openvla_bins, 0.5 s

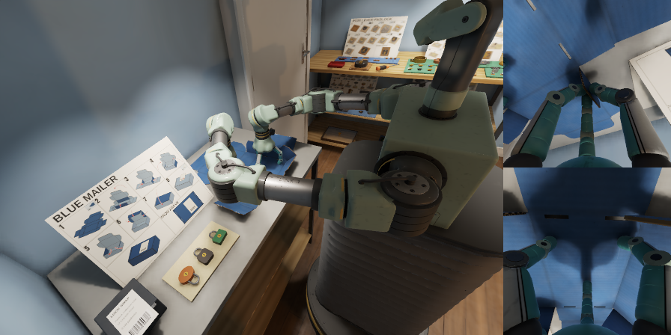R 66 -17 1026, 14 75 64, 52 50 -70, 100, tips 0 -58 147, 51 29 147, -50 29 146. L -105 26 941, 1 71 70, -49 62 -61, 4, tips 0 13 147, 6 -5 148, -9 -5 147. Base. Camera 677, -13 -75 -65

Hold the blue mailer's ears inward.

128 128 128 128 128 128 153 128 128 128 128 128 128 128 128 128 135 130 124 128 127 129 65 128 105 112 104 142 103 152 142 104 128 128 128
